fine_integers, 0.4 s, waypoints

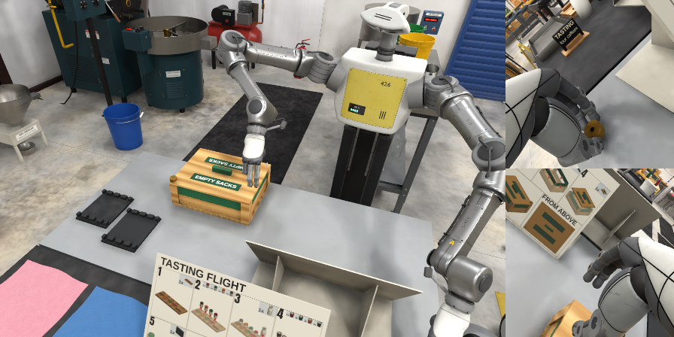R 636 -246 202, 2 0 -100, 96 27 2, 55, tips 13 15 134, 26 86 135, 7 87 135, -11 43 71. L 848 386 20, 2 0 -100, -100 8 -2, 18, tips 16 -34 133, 26 -69 135, 6 -67 135, -11 -45 61. Base. Camera 1446 162 918, -71 -37 -60, -48 88 2
63598,-24636,20214,18850,24973,234,5505,1281,1524,13376,2562,8622,13506,710,8676,13522,-1063,4314,7101,84801,38555,2043,-21186,23020,-204,1840,1586,-3380,13345,2598,-6940,13503,634,-6740,13472,-1061,-4482,6135,0,0,0

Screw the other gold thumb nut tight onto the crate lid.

63579,-24624,20225,18846,24970,231,5552,1242,1511,13371,2560,8640,13507,734,8742,13495,-1064,4306,7101,82788,38192,4887,-21232,22971,-188,338,1685,-5077,12795,2442,-5965,13221,596,-6021,13142,-1061,-4631,6017,1,-2,-1
